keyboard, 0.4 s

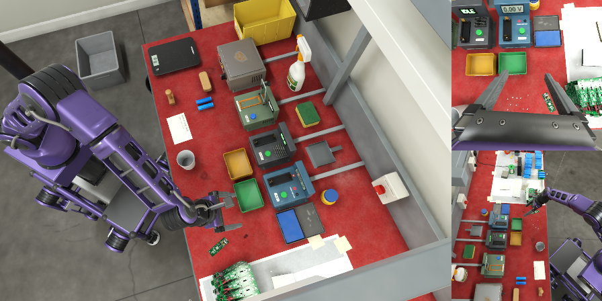R -13 813 127, 51 84 16, 19 8 -98, 80. Camera 958, -5 93 37, 100 5 0

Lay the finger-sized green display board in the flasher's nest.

> a29 f23 s48 k5 q14 j4
